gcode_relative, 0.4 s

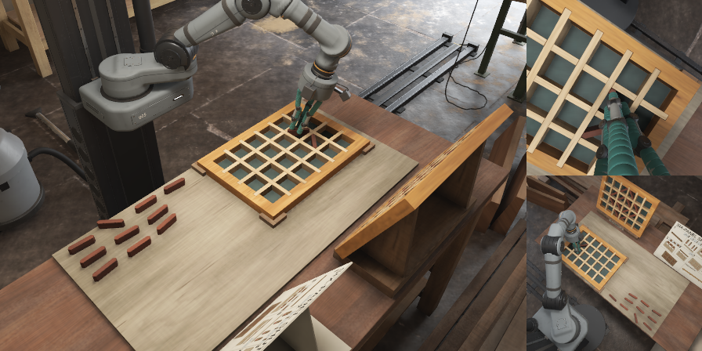R 456 317 61, -22 -18 -96, -95 27 17, 15. Base. Camera 1186 -592 963, -50 52 -69, 72 70 1

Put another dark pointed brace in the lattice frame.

G91 G1 X0.3 Y-0.5 Z-9.1 A-1.2 B1.0 C-0.1 S9.1
